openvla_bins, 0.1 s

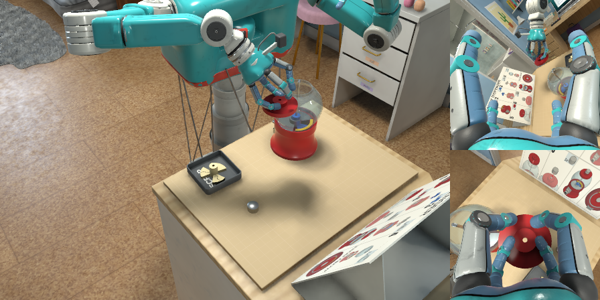R 135 -124 1009, 71 63 31, -65 76 -5, 38, tips 0 -23 121, 18 0 119, 0 28 122, -28 0 122. L 294 -429 1118, -60 61 -52, -80 -39 47, 126, tips 0 73 123, 73 0 123, 0 -73 123, -73 0 123. Camera 863, -4 -73 -68

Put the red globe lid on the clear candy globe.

136 114 138 128 125 125 47 128 128 128 128 128 128 128 128 128 128 128 128 128 128 128 128 128 128 255 128 128 128 128 128 128 128 128 128 128 128 128
